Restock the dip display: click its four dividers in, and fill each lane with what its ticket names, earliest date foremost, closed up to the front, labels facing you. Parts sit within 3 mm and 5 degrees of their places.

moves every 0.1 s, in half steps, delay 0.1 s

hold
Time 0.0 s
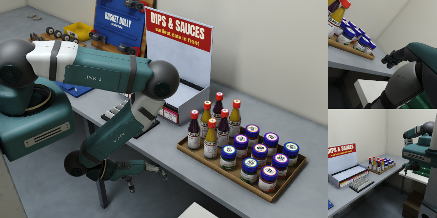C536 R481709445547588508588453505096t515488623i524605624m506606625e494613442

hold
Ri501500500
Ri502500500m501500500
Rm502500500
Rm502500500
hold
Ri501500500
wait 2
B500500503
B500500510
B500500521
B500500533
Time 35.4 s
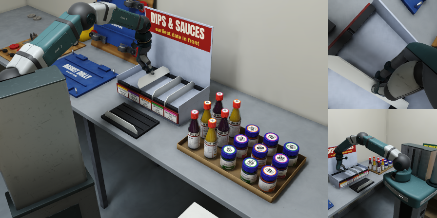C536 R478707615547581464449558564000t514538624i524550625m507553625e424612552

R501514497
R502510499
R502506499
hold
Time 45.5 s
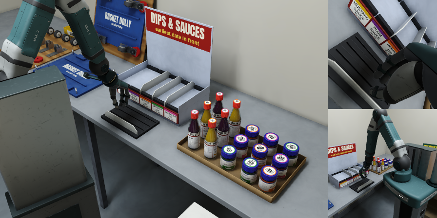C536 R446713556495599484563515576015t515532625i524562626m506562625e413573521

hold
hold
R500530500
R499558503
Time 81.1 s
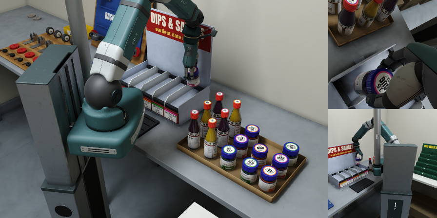C536 R525688584514590542464544418046t515518624i524578625m506580625e482581525

R504516502500498500500
R508534505498498501500
R510540505
R510536505498498501500
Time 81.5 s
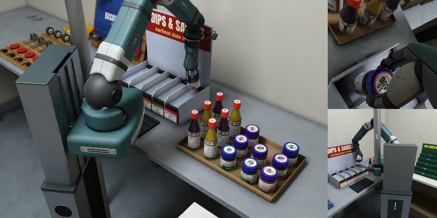C536 R526693585513590542464544418046t515518624i524578625m506580625e484583527

R505532504
R501528502500500500500
R501522502
R503516501
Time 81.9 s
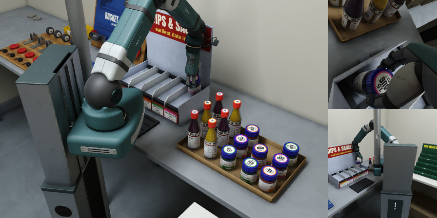C536 R527700586512590541464543417046t515518624i524578625m506580625e486588531

R502510499
R500506500
R500502500
hold
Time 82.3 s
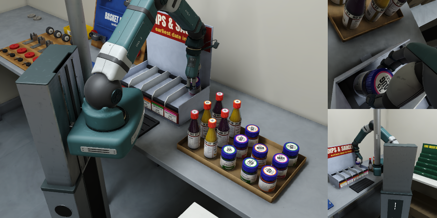C536 R528702586512590541464543417046t515518624i524578625m506580625e487589532

hold
R499502498t501508499i500497500m500495499
Rt501500500i499500500m500499500
Rt500498500i500502500m500502500
Rt500497500i500505500m500505500
Rt500489500i500511500m500511500
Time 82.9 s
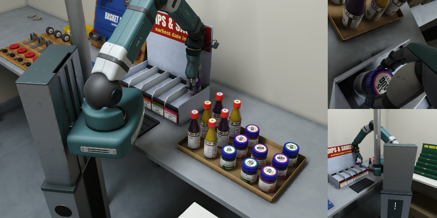C536 R527703586512590542464543417050t515515624i524579625m506580625e487589532

Rt500486500i500511500
Rm500505500
hold
Rt500499500
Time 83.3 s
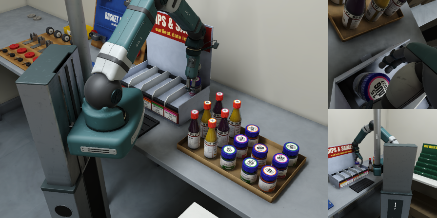C536 R527703586512590541464543417074t515502624i524590625m506591625e487589532

Rt500502500
R500498500
R500494500
R501490502
R501488502
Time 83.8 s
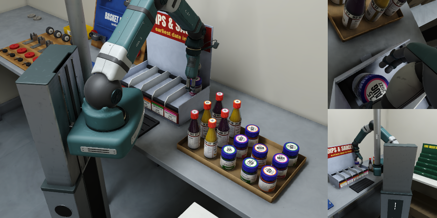C536 R527702586512590541464543417073t515502624i524591625m506591625e487589532

R500480500
R499470498
R499458494
R499446494
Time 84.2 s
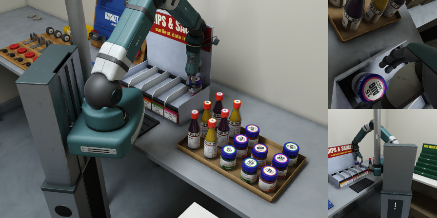C536 R528698586512590541464543417073t515503624i524591625m506591625e486587530

R497430495
R499408498
R505412492502482503500
R516442481508450509500
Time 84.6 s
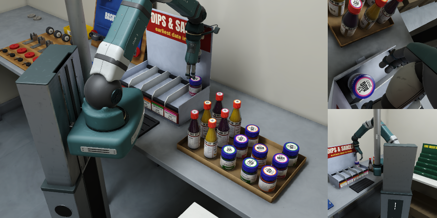C536 R527683586513590542464543417073t515503624i524591625m506591625e483580525

R529472471513426513500
R533486466514416512500
R533494466516412511500
R531496467516412511500
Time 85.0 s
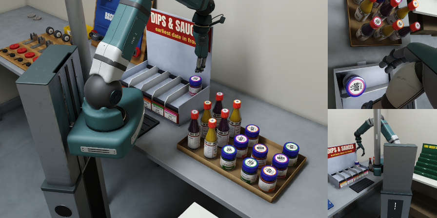C536 R531674580484586548502549413073t515503624i524591625m506591625e484576518

R532498469513412511500
R531498470515412510500
R529498471514412508500
R527500472514410508500
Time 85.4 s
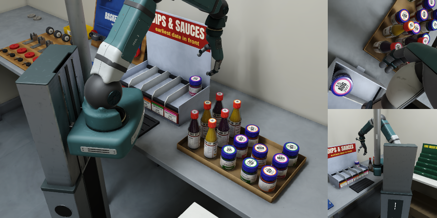C536 R537673573449579535549560436073t515503624i524591625m506591625e488577515

R526502473513410506500
R524502474513412506500
R522500475512412504500
R520502476512410504500
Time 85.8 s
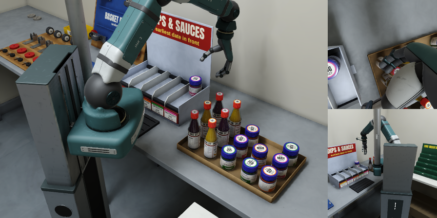C536 R542673566433574502573567484073t515503624i524591625m506591625e493579514

R520502476512410504500
R519502474509412504500
R518502475509412504500
R515502475509412504500
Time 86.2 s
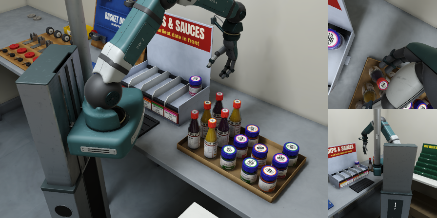C536 R547674559442573464563568536073t515503624i524591625m506591625e496581513

R514502473508410502500
R513504471508410502500
R515504470508410502500
R515506470507410500500
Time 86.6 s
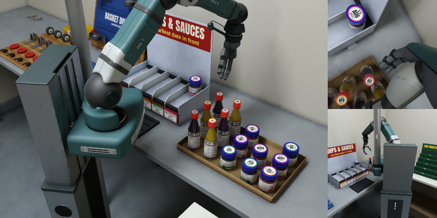C536 R551674552473575440525565571073t515503624i524591625m506591625e496581512

R514506468507410500500
R513506467507410500500
R511508465505410501500
R513510464504412500500
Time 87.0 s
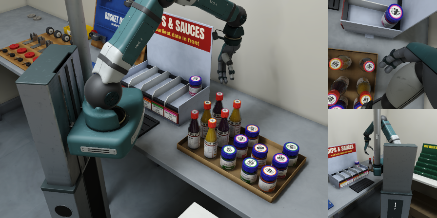C536 R556676545514579440474561575073t515503624i524591625m506591625e495578510

R516512465504412500500
R515516463504410500500
R516518465503412498500
R515522467503414498500
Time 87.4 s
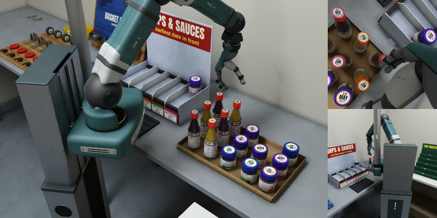C536 R560679538547580464433559545073t515503624i524591625m506591625e493575505

R510524475503424498500
R506524482502436499500
R503518489502456499500
R502508496502480499500
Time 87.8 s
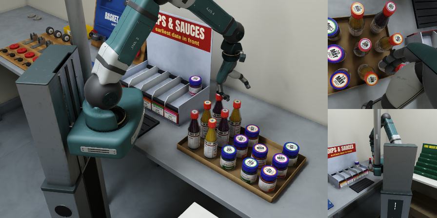C536 R563684534560580497420560504073t515503624i524591625m506591625e492574502

hold
R498500501500500500500
hold
R500516500t500507500i500493500m500489500
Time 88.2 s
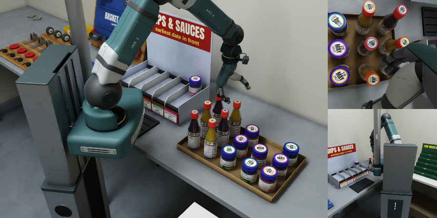C536 R563685534560580503420560497073t515503624i524591625m506591625e492573502

R504546500500502500500
R504562500t500506500i500493500m500495500
R503556501500502500500t500506500i500494500m500497500
R500534500t500501500i500499500m501500500
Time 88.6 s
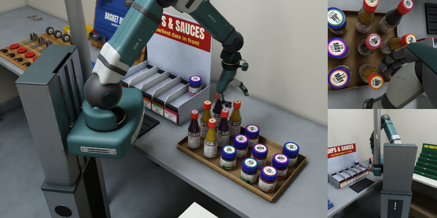C536 R564693534560580502420560497059t515509624i524584625m506581625e496577504

R497514499t500505500i500498500m500497499
Rt500503500i500498500m500499500
Rt500507500i500496500m500497500
Rt500500501i500500501m500501500
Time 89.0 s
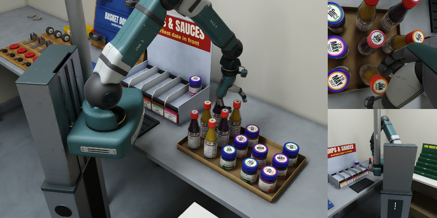C536 R564698534560580502420560498052t515514624i524581625m506579625e498579505

Rt500504500i500498500m500498500
Rt500504500i500495500m500496500
hold
Rt500504500i500495500m500496500
Rt500504500i500496500m500496500
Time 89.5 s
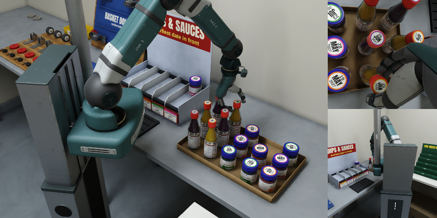C536 R564698534560580502420560498041t516519624i524575625m506575625e498579505

Ri500496500m500496500
Rt500498500i500496500m500496500
Ri500496500m500496500
Ri500496500m500501500
Ri500496500
Ri500498500
Rt500506499m500497499
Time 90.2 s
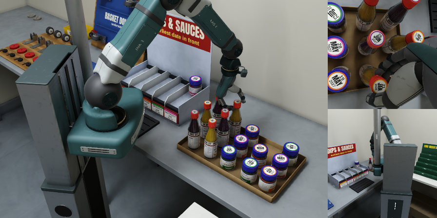C536 R564698534560580502420560498036t515519624i524567625m506572625e498579505

Rt500509499i499498499m500495499
hold
Ri499495499m500496500
R496502500t500508499m500495499
R490500499500498500500t501510498i500494499
R485500498t501513498m500495499
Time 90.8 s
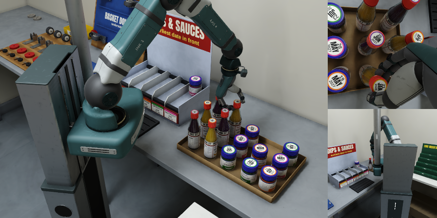C536 R563697534560580502420560498032t515521624i523566625m506569625e498579505

R480498498500498500500t501514497i499494498m500495498
R480498498t501515497i499494498m500494498
R484494500500498500500t501514497i499493498
R488488500t500507499i499495499m500496499
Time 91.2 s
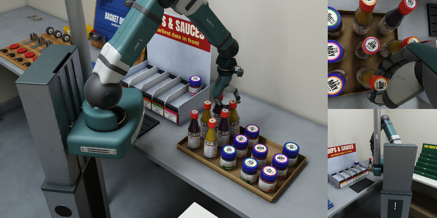C536 R560697534560580502420560497027t516525624i524565625m506567624e496577505

R493478500m500495499
R496470500t501508498i499492498m500494498
R497450499t501510498
R500424500t501511497m500493497
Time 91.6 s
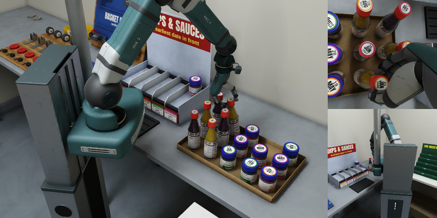C536 R558693534560580503420560496026t515526624i524566625m506567625e493575504

R499398498
R499380498i498492497
R500370500
R499368503500502500500
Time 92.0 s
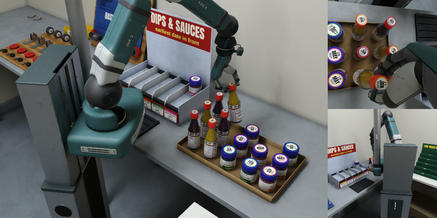C536 R558673534560580503420560496025t515527623i524566625m507567624e484568498

R480386521501510497500
R447418556502522496500
R423450584504528495500
R413472595505530497500
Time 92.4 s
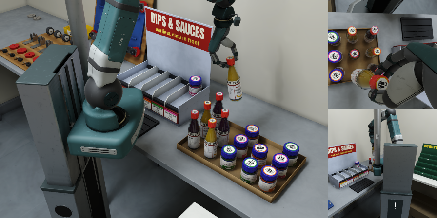C536 R553650539561579499421561503024t515527623i524565625m507567624e474563495

R411484596505530497500
R411490596506530499500
R410494599508530498500
R410496599509530499500
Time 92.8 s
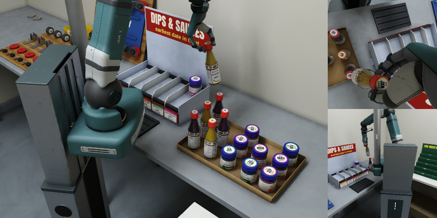C536 R534645559561578488425562522024t515527623i524565625m507567624e468562498

R409500597507530500500
R408502598508532502500
R409504600508534502500
R410508599509536504500
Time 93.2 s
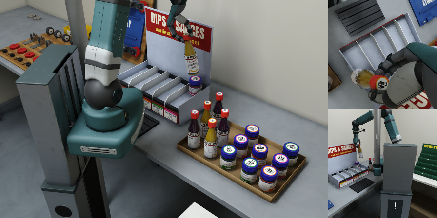C536 R515645579557579479432560542024t515527623i524565625m507567624e465564506

R410512599509538504500
R410514599510538505500
R410516599510540505500
R412522598510542508500
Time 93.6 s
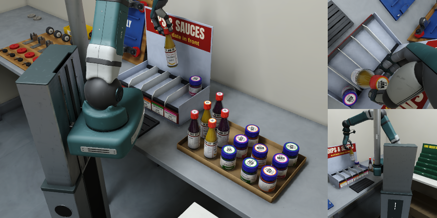C536 R496647600547583469445555563024t515527623i524565625m507567624e463569518

R414528594510542508500
R420534591510542508500
R426542582508542509500
R436548572508540509500
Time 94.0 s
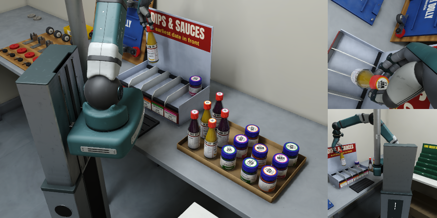C536 R477653619531587462464548580024t515527623i524565625m507567624e459578531

R452550555507536508500
R466544537506530506500
R479536522505522504500
R490524511504512502500
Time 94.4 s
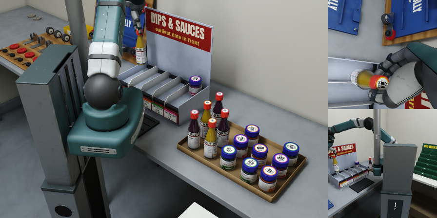C536 R466663631515590459484543589024t515527623i524565625m507567624e457586541

R496512505503506501500
hold
hold
hold
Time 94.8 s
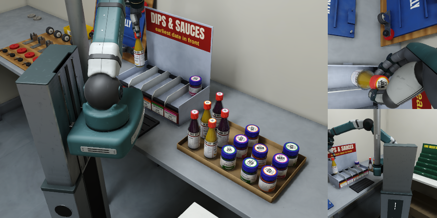C536 R464666633511591460489541590024t515527623i524565625m507566624e456588542

R505514504
R510530508500502500500
R516538514
R518538517498502501500
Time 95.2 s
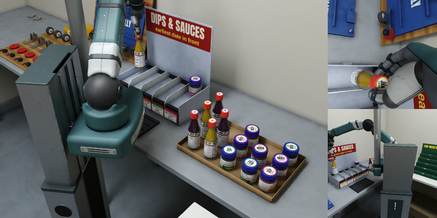C536 R465670634511591460489541590024t515527623i524565624m507566624e457590543

R516534514
R512530512500502500500
R508522505
R504514502
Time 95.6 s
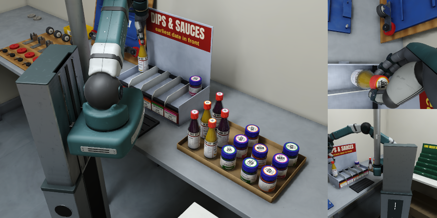C536 R468678637511590459490542590024t515527623i524565624m507566624e458596548

R501508502
R500506500
hold
hold
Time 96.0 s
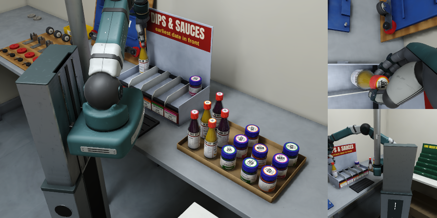C536 R469681638511591459491542590024t515527623i524565624m507566624e459597549

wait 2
R500500500t500505499i500496499m500496498
Rt500499500i500500501m500499500
Rt500498500i500502500m500502500
Rt500496500i500504500m500505500
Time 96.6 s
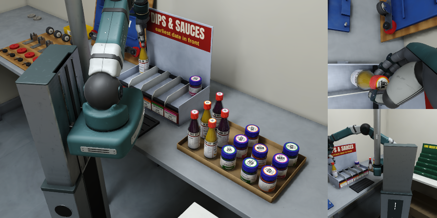C536 R469681638511591459491542590025t515526623i524565625m507566624e459597549

Rt500494500i500508500m500508500
Rt500494501i500508501m500507501
hold
hold
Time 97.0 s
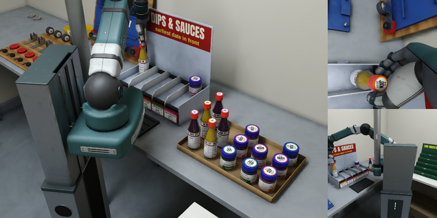C536 R469681638511591459491542590039t515520624i524573625m507574624e459597549

hold
R500496500
R501490502
R499484503
R498478501
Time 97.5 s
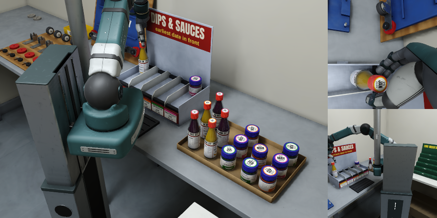C536 R469680638511591459491542590042t515518624i524575626m507575625e459597549

R498468501
R501456502
R499444503
R505448481499514503500
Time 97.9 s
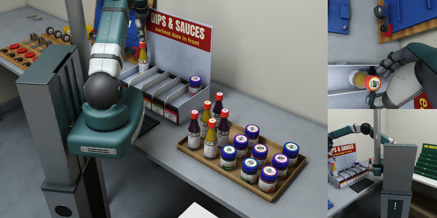C536 R469673639511591459491542590042t515518624i524575626m507575625e459596548

R515466444498538508500
R527484409497560511500
R532494387497576514500
R537498379498584515500
